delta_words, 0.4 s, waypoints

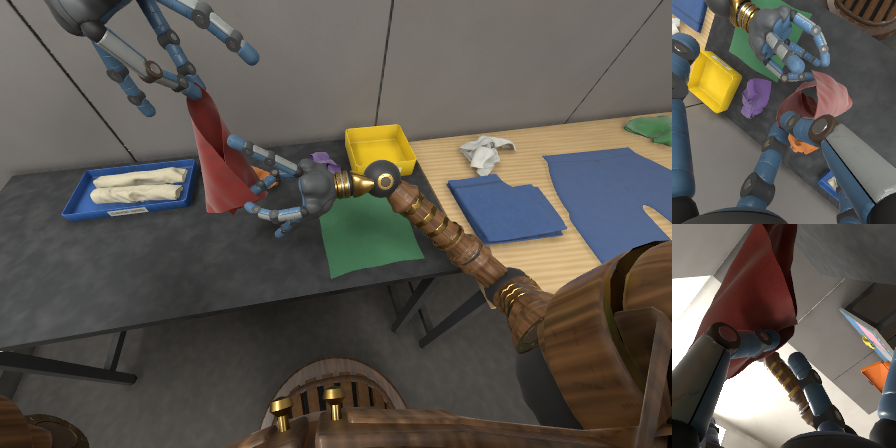R -179 428 376, -99 9 -12, 13 0 -99, 20, tips 0 -20 178, 146 0 157, 0 20 179, -146 0 157. L -228 204 419, 42 91 7, -7 11 -99, 0, tips 0 8 180, 115 0 177, -2 -8 183, -116 0 177. Base. Head -10 54. Camera 649, 0 81 58, 100 0 0

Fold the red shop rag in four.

R right 1 up 1 away 1 tipaway 0 close 9t500505500i500500500m500494500r501500500 L down 1t500483491i500500500m503526485r500500500 B500500500
